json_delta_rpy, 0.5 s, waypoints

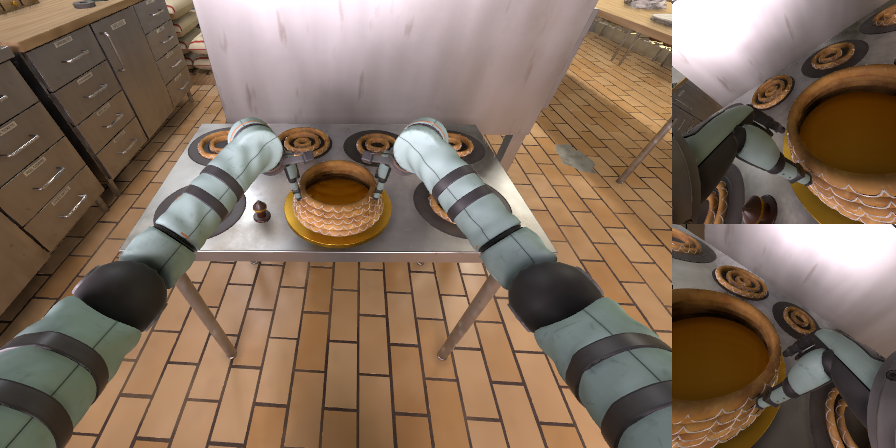R 746 -97 84, 4 26 -97, 99 -13 1, 44, tips 13 1 106, 13 78 107, 5 37 54. L 745 90 84, 4 -26 -97, -99 -12 -1, 44, tips 12 -1 106, 12 -78 107, 5 -37 54. Base. Head 0 33. Camera 206 0 516, 69 0 -72, 0 -100 0

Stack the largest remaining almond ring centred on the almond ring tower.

{"right": {"position": {"x": -0.5, "y": -4.3, "z": 32.7}, "grip": 0.76, "thumb": {"thumb_x": 0.0, "thumb_y": -11.8, "thumb_z": -3.1}, "index": {"index_x": -0.2, "index_y": 10.5, "index_z": -2.9}, "middle": {"middle_x": 0.0, "middle_y": -0.9, "middle_z": 8.7}}, "left": {"position": {"x": -0.6, "y": 3.4, "z": 32.6}, "rotation": {"roll": 0.1, "pitch": 0.0, "yaw": 0.0}, "grip": 0.75, "thumb": {"thumb_x": 0.9, "thumb_y": 11.1, "thumb_z": -3.0}, "index": {"index_x": 0.8, "index_y": -10.2, "index_z": -2.9}, "middle": {"middle_x": 0.0, "middle_y": 0.9, "middle_z": 7.7}}, "base": {"forward": -0.1, "left": 0.1, "turn_left": 0.0}}
